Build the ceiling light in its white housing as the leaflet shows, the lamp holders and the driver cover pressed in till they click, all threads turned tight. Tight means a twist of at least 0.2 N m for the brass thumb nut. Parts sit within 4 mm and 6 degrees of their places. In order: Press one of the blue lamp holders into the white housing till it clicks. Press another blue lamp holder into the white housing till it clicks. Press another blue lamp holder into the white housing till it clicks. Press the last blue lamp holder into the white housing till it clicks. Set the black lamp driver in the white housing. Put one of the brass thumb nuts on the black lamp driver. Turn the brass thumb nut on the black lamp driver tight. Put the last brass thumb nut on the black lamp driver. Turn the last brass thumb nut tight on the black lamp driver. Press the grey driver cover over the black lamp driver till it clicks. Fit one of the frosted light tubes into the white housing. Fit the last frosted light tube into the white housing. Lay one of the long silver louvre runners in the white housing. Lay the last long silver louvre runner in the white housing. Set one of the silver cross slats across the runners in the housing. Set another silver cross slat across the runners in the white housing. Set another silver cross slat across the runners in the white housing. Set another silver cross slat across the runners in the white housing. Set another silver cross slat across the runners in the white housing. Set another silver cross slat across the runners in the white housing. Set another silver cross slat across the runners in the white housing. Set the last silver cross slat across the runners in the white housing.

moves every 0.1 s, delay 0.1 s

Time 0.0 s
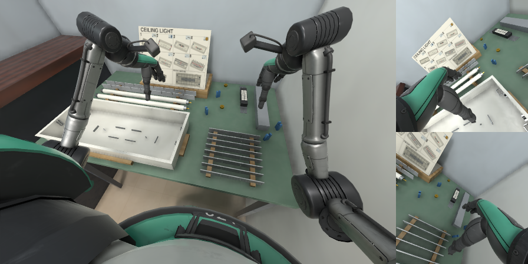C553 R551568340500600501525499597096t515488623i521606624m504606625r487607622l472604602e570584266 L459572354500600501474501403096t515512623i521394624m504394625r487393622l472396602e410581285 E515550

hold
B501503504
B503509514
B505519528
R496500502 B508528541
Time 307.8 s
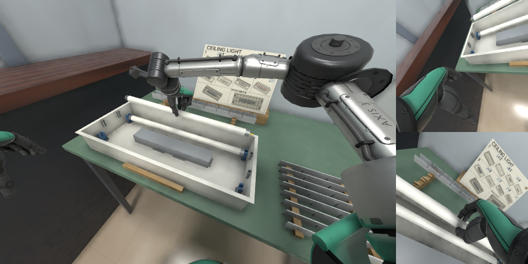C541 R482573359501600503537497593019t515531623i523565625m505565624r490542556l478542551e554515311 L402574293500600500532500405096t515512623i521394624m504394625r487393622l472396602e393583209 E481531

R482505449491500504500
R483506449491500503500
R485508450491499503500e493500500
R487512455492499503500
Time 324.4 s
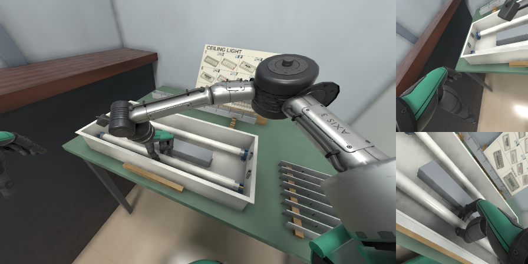C541 R471597325509598483535513593019t515531624i523565626m506565625r490543556l478541551e541525311 L402574293500600500532500405096t515512623i521394624m504394625r487393622l472396602e393583209 E481531

R501503500
hold
hold
Rt501516495i499491497m500493497
Rt499500500i500499500m500499500
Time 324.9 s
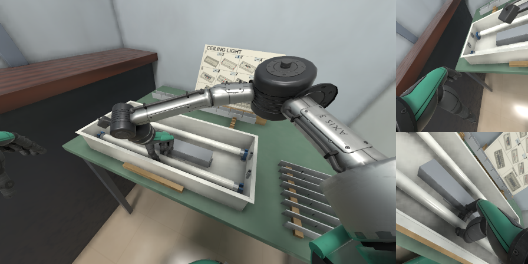C541 R471598326508598483535513593020t515530624i523565626m506565625r490543556l478541551e541525312 L402574293500600500532500405096t515512623i521394624m504394625r487393622l472396602e393583209 E481531

Rt500499500i500501500m500501500
Rt500499500i500502500m500502500
R500501499t500499500i500502500m500502500
Rt500498500i500503500m500503500
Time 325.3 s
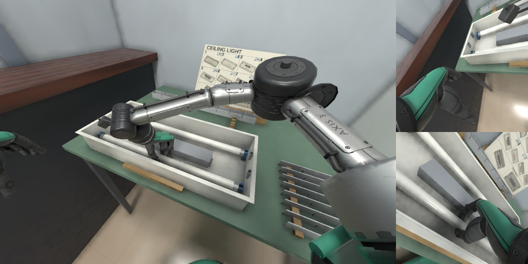C541 R471598325509598483535513593025t515528624i524567626m506567625r490543556l478541551e541525312 L402574293500600500532500405096t515512623i521394624m504394625r487393622l472396602e393583209 E481531

Rt500493500i500506500m500507500r500498504l500500502
Rt500494500i500504499m500506500r500499503l500499503
Rm500503500r500498507l501498506
Rm500499501
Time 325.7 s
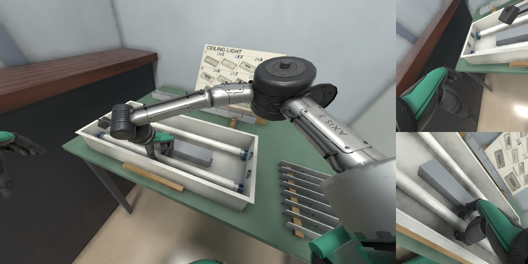C541 R471598325509598483535513593036t514522624i524572625m506573625r490541560l478540554e540525312 L402574293500600500532500405096t515512623i521394624m504394625r487393622l472396602e393583209 E481531

Rr500500504l500500503
Rm500499500r500500502l500500502
Rr500500502l500500502
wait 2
Rr500500501
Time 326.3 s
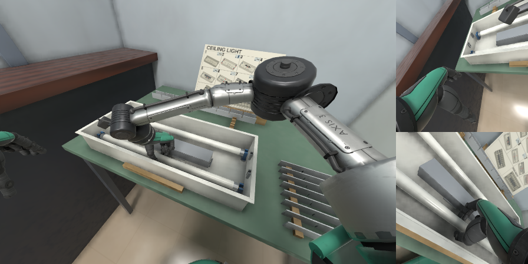C541 R471598325509598483535513593036t514521624i524572625m506572625r490541566l478540559e541525312 L402574293500600500532500405096t515512623i521394624m504394625r487393622l472396602e393583209 E481531

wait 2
R500496501
R499491501
R499483502500501500500e500489498
R498476503
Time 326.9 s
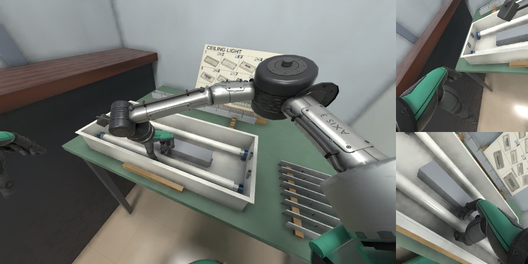C541 R471595326509598483536513593036t514521624i524572625m506572625r490541566l478540559e541523311 L402574293500600500532500405096t515512623i521394624m504394625r487393622l472396602e393583209 E481531

R498468503
R498463502
R499461502
R500462500
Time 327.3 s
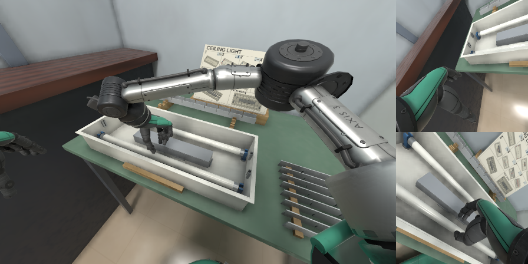C541 R470580327508598483536513592036t514521624i524572625m506572625r490541566l478540559e542517310 L402574293500600500532500405096t515512623i521394624m504394625r487393622l472396602e393583209 E481531

R500470500e501485496
R500481499
R500491499
R500496500
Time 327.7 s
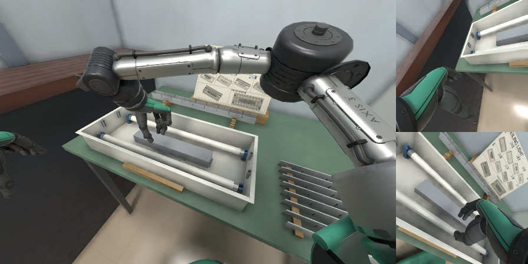C541 R470571327508598483536513593036t514521624i524572625m506572625r490541566l478540559e542513309 L402574293500600500532500405096t515512623i521394624m504394625r487393622l472396602e393583209 E481531

hold
R500500500
B500500499
B502501494
B505503483
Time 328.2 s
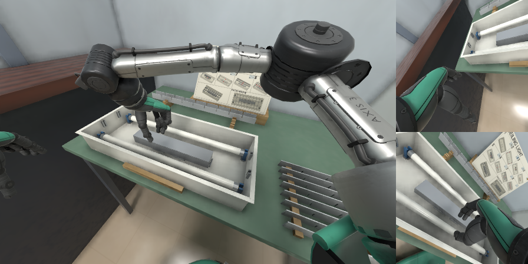C541 R470571327508598483536513592036t514521624i524572625m506572625r490541566l478540559e542513309 L402574293500600500532500405096t515512623i521394624m504394625r487393622l472396602e393583210 E481531

B509505470
B513507459
B517508448
B520509438
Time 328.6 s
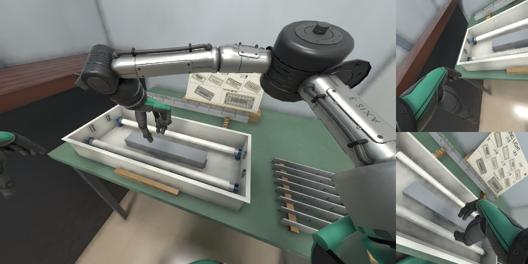C541 R470571327508598483536513592036t514521624i524572625m506572625r490541566l478540559e543513309 L402574293500600500532501405096t515512623i521394624m504394625r487393622l472396602e392583213 E481531

B523510431
B524511425
B525511421
B526512420
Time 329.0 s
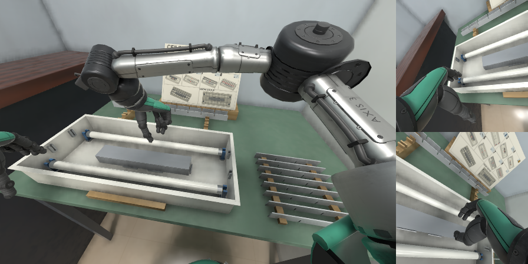C541 R470571327509598483536513592036t514521624i524572625m506572625r490541566l478540559e544513309 L402574293500600500532500405096t515512623i521394624m504394625r487393622l472396602e392583214 E481531

B526512421
B525511423
B523510428
B521510435
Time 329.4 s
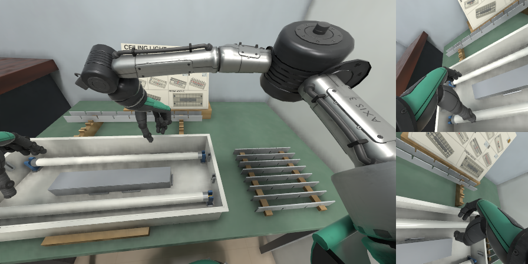C541 R470571327509598483536513592036t514521624i524572625m506572625r490541566l478540559e544513309 L402574293500600500532500405096t515512623i521394624m504394625r487393622l472396602e393583213 E481531

B518509444
B515507454
B511505465
B507504478
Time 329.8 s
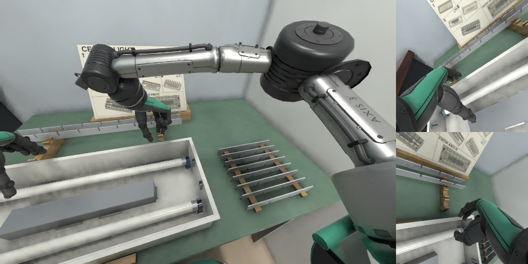C541 R470571327509598483536513592036t514521624i524572625m506572625r490541566l478540559e543513309 L402574293500600500532500405096t515512623i521394624m504394625r487393622l472396602e393583211 E481531

B503502490
hold
hold
hold
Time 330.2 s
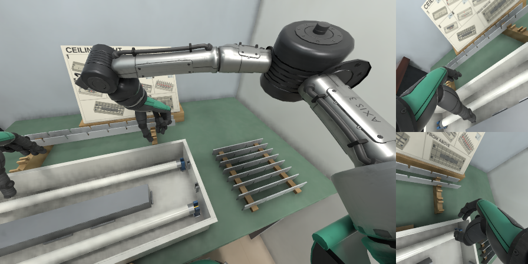C541 R470571327508598483536513592036t514521624i524572625m506572625r490541566l478540559e542513309 L402574293500600500532500405096t515512623i521394624m504394625r487393622l472396602e393583209 E481531

hold
E503500
E519505
E548514
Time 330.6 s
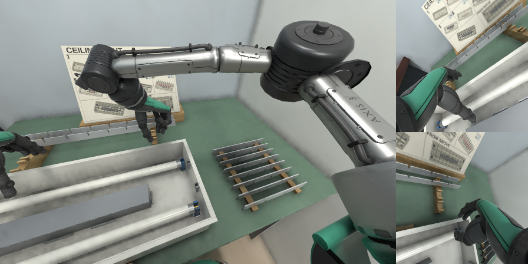C541 R471571327508598483536513592036t514521624i524572625m506572625r490541566l478540559e543513308 L402574294500600500532500405096t515512623i521394624m504394625r487393622l472396602e393583210 E481531

E582524
E607531
E615534
E602530
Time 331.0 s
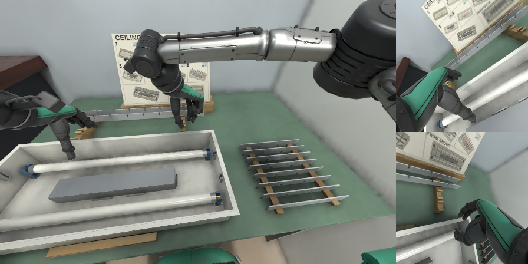C547 R504569332503598481564513576036t514521624i524572625m506572625r490541566l478540559e567511292 L429572323500600500500500400096t515512623i521394624m504394625r487393622l472396602e393581246 E500537

E571521
hold
hold
hold
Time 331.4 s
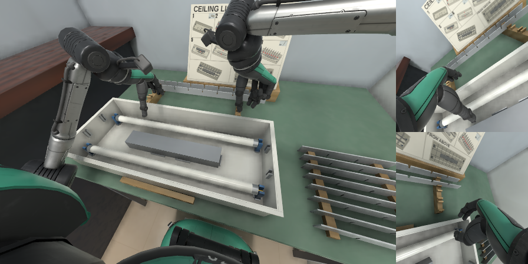C552 R535567328497598481583513554036t514521624i524572625m506572625r490541566l478540559e583509271 L460570341500600500471500404096t515512623i521394624m504394625r487393622l472396602e404579278 E517542

hold
hold
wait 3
Li501500500r500513502l500503502
Li502500500m501500500r501546492l502524507
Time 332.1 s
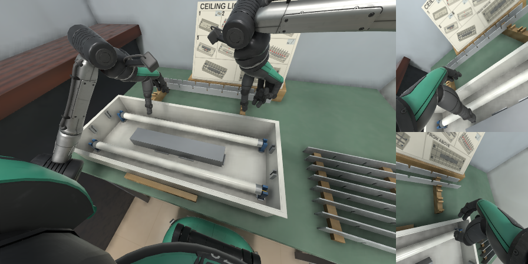C552 R536567327497598481584513553036t514521624i524572625m506572625r490541566l478540559e583509270 L461570341500600500470500405096t515512623i521394624m504394625r487396622l472396603e404579279 E518542

Li502500500m502500500r502561468l506556494
Lr502549450l507560465
Lr502521458l504537454
Ll501508467
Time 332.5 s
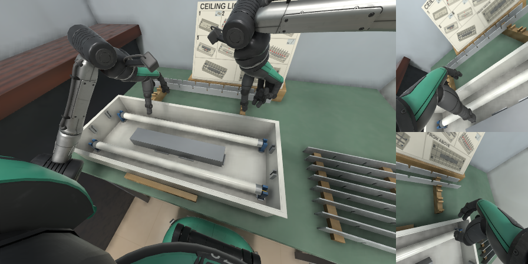C552 R536567327497598481584513553036t514521624i524572625m506572625r490541566l478540559e583509270 L461570341500600500470500405096t515512623i523394624m506394625r490461576l479462574e404579279 E518542

Ll500499486
Rt501501500m500499500 Lt500499500i500503501m500501500r500499495l501499495
R500499503501499500500t501505500i500496500m500495500 L498499505t500494501i500510501m500507500e495494502
R499499508501497500500 L495498512500500501500t500489501i500514501m500512500e490486504
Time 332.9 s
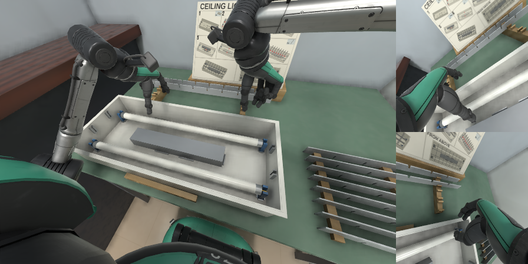C552 R536567328497598482584513554033t515523624i524571625m506570625r490541566l478540559e583509270 L461570342500600500470500405096t515510623i523399625m506396625r490460567l479461560e404578279 E518542

R498499517502493500500t500505500i500496500m500495500 L489497524500500502500t500485501i501512500m500512500e491483508
R497499527503489500500t500504500i500496500m500497500 L484495537500500502500t500487500i501511500m500512500
R497500535505487500500i500496500m500498500 L480496545t500488500i500511500m500512500
R496500540505485499500t500506499i500498500m500497499 L479497550501499500500t500487500i500511500m500512500
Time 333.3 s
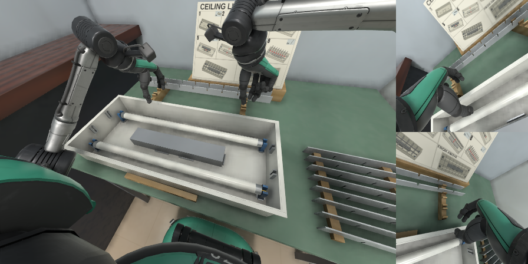C552 R535567338499599485575510565022t515528624i524566625m506565625r490541566l478540559e580510272 L455569355498600499470499405065t515493624i524415626m506412625r490460567l479461560e402572284 E518542

R495502542506484499500t500499500i500501500m500499500 L479499551502500499500t500487500i500511500m500512500
R494503543506484499500t500505499i500498500m500498500e486507507 L479500551502500498500t500489500i500512500m500512500
R495505543506484500500t500498501i500501501m500501501e485508508 L480502551503500498500t500491500i500513500m500512500
R496507542506484500500t500503500i500499500m500499500e486509507 L481504552503500498500t500491500i500506500m500512500
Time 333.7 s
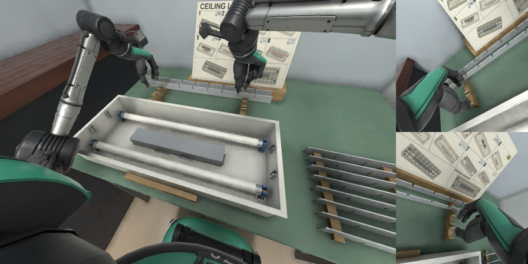C552 R533568356503600492559504581018t515531624i524565625m506563625r490541566l478540559e574514275 L445568377500600501471501404035t515479624i524430626m506428625r490460567l479461560e406567291 E518542

R496509541507484500500t500498500m500501500e488514507 L481506552503501499500t500491500i500505500m500505500
R496510540508484500500t500499500e489516507 L482508552503501499500t500497500m500504500
R496511537507485501500e489517506 L484511550503500499500t500499500m500501500
R497511533506486501500e489516505 L485513547504499500500t501492498i499506499m500506499r500500498l500500499
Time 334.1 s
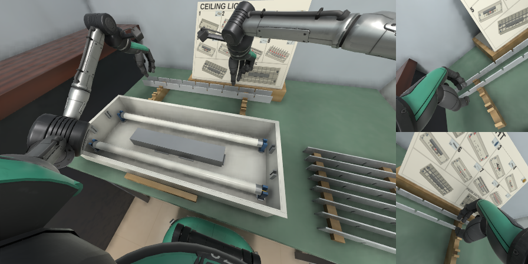C552 R531572373504600501539497592019t515530624i524564625m506564625r490541566l478540559e568520278 L437572398502600504470504405023t515473624i524435626m506435625r490460567l479461560e414561300 E518542

R497508525506489501500 L488510537t500499500i500501500m500501500r500500499
R498507516505493501500 L492508525t500499500
R499503508 L496504513502500500500t499502501
R500500503501499500500
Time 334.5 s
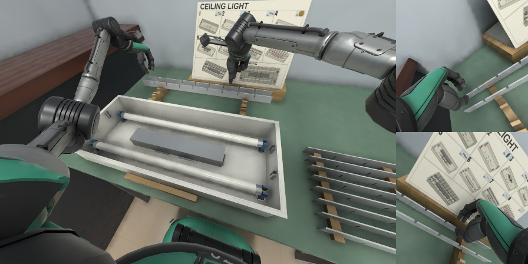C552 R530575381502600507529493595020t515530624i524564625m506564625r490541566l478540559e565524279 L433575410502600506471507405019t515470624i524436626m506436625r490460566l479461559e420555305 E518542

L500500501
R499500500
hold
hold
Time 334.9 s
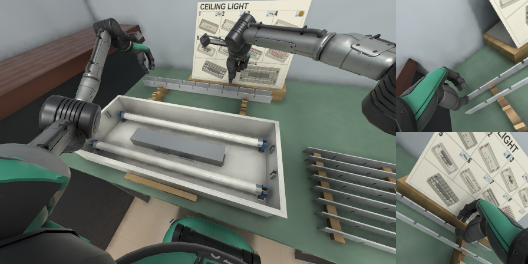C552 R530575381503600507529492595020t515530624i524564625m506564625r490541566l478540559e565524280 L433575410502600507471507405020t515470625i524436626m506436625r490460566l479461559e420556305 E518542

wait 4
L501498500
hold
hold
hold
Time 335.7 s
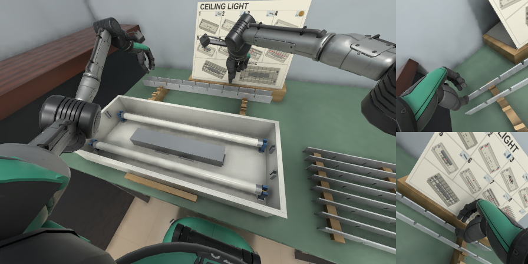C552 R530575381503600507529492595020t515530624i524564625m506564625r490541566l478540559e565524280 L433575410502600507471508405020t515470625i524436626m506436625r490460566l479461559e421555305 E518542

R501503499 L500504500
R502508499 L500508501500499500500
R503514499 L500514501
R503518499 L500517502501499500500
R503518499 L500518502
